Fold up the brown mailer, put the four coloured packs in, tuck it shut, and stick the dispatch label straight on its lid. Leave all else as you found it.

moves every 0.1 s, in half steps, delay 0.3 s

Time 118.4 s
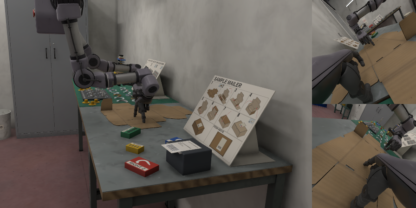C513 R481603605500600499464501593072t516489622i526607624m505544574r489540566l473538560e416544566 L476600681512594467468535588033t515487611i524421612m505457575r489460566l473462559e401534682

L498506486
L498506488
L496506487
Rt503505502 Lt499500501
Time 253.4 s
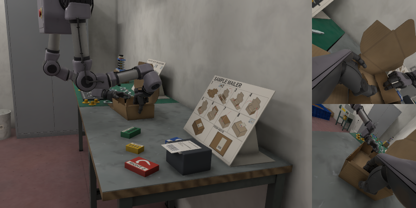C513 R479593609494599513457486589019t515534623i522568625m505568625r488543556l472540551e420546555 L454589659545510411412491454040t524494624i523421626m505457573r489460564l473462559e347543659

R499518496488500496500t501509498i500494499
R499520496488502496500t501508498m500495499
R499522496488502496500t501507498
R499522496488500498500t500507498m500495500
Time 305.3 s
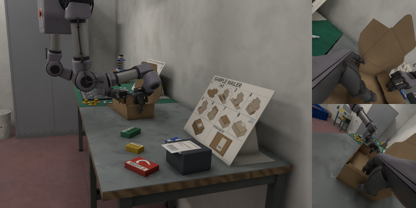C513 R478592610493598516459483589029t515526624i523571626m505571626r489541565l473538558e420546555 L459588661541517411410491457061t516506623i525403627m505456574r489460566l473462559e351544660

hold
hold
hold
Li500499499
hold
hold
Li500498500
Lm500501500
Li500499500
Li500501500
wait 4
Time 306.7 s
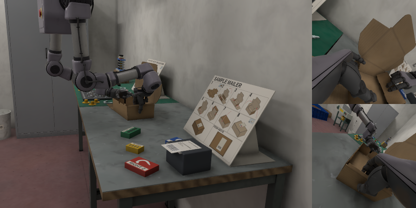C513 R478592610493598516459483589029t515526624i523571626m505571626r489541565l473538558e420546555 L459588661541517411410491457060t516506623i525404626m505457574r489460566l473462559e351544660

hold
Li500501500
Lm500499500
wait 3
Li500501500
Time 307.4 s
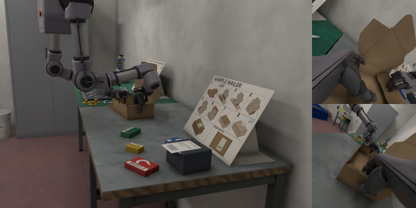C513 R478592610493598516459483589029t515526624i523571626m505571626r489541565l473538558e420546555 L459588661541517411410491457060t516506623i525406627m505456574r489460566l473462559e351544660

hold
Li500501501
hold
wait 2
Li500499499
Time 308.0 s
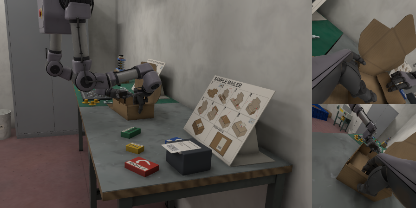C513 R478592610493598516459483589029t515526624i523571626m505571626r489541565l473538558e420546555 L459588661541517411410491457059t516506623i525407627m505456574r489460566l473462559e351544660

Li500498499
Li500496499
hold
hold
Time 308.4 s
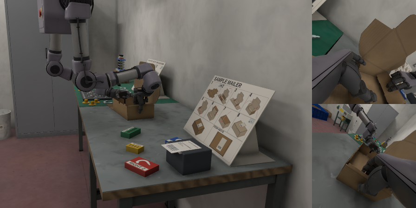C513 R478592610493598516459483589029t515526624i523571626m505571626r489541565l473538558e420546555 L459588661541517411410490457059t516506623i525408627m505456574r489460566l473462559e351544660

hold
Lt494489502i501493497
Lt495482500
hold
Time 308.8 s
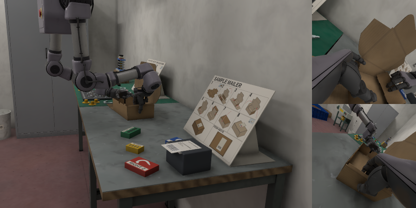C513 R478592610493598516459483589029t515526624i523571626m505571626r489541565l473538558e420546555 L458588661541517411410491457060t516506623i525406627m505456574r489460566l473462559e351544660

Lt496489499i500495497
Lt496493499i500499498
Lt496494500i500501500
hold
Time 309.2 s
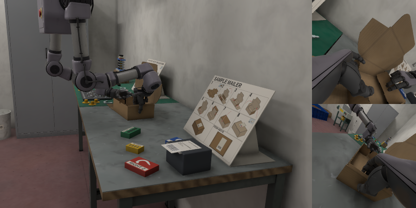C513 R478592609493598516459483589029t515526624i523571626m505571626r489541565l473538558e420546555 L458588660541517411410492457047t516491624i525403625m505456574r489460566l473462559e351544659

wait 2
Li499514501
Li499515501
hold
Li500503500
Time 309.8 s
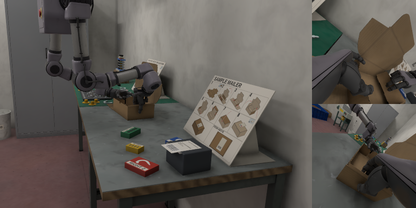C513 R478592609493598516459483589029t515526624i523571626m505571626r489541565l473538558e420546555 L458588660541517411410492457043t516488624i525405625m505456574r489460566l473462559e351544660

Lt495498500i500499500
Lt495499500i500498500
hold
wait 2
R500502498504500503500t500508499i500496499m500496499
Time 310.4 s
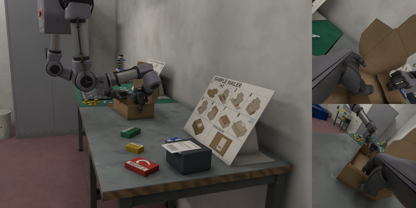C513 R478592609493598516459483589029t515526624i523571626m505571626r489541565l473538558e420546555 L458588661541517411410491457038t517489625i524417625m505456574r489460566l473462559e351544660

R501502496507498505500r500500499
R501502494509498506500t500509498l500500499
R501502496511498506500t501510497i500496499m500496498r500500498
R501502494515498507500t501510497i500495499m500495498l500500498
R503502492519500509500t501511498
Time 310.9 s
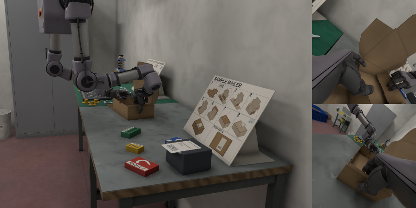C513 R478592609491598519458479588026t515528624i522569625m505569625r489541564l473538558e421546553 L458588661541517411410491457038t517489625i524416625m505456574r489460566l473462559e351544660

R504504490521500509500t501511497i500495499m500496499r500500499
R504504488521500509500t501511497i500495499m500495499
R504504490521500509500t501511497i500493499m500494499r500500499l500500499
R504506490519500509500t501510497i499493498m500493498r500500499
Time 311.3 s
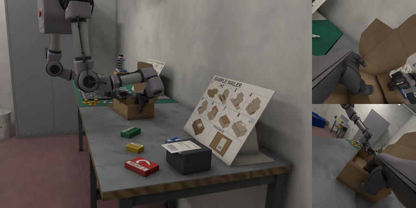C513 R479592608485594530459466585020t515532624i522567625m505567624r489541562l473538556e424546546 L458588661541517411410491457038t517489625i524416625m505456574r489460566l473462559e351544660

R503506492519500509500t501511497i499492498m500493498
R503504492517500509500t501511496i499491497m500492497r500500499l500501499
Rt501512496m500491497
Rt501512496i499489497m500490496r500500499
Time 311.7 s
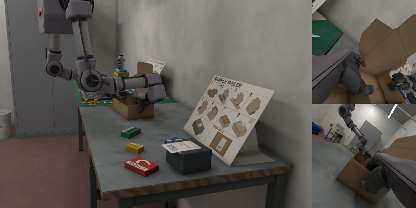C513 R479593607479587544461452579014t515537623i522566625m505566625r488541562l473538555e429545539 L458588661541517411410491457038t517489625i524416625m505456574r489460566l473462559e351544660

Rt501512496m500489496
Rt501513495i499488496m500489495r500500498
Rt502514495m500488495l500500499
Rt502515495i499487496
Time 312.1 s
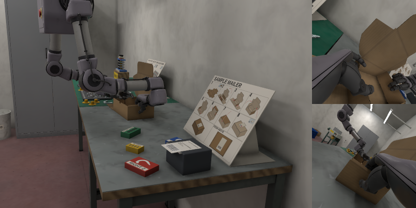C513 R479593607476584549463446576013t515538622i522566625m505566625r488541561l473539554e431544537 L458588661541517411410491457038t517489625i524416625m505456574r489460566l473462559e351544660

R498496500487500494500t502516494m500487495
R495492503474500488500
R495494507466500484500t502518493i499486495m500486494r500501499
R495500507464500484500t503521491i499485495m500485494l500500499
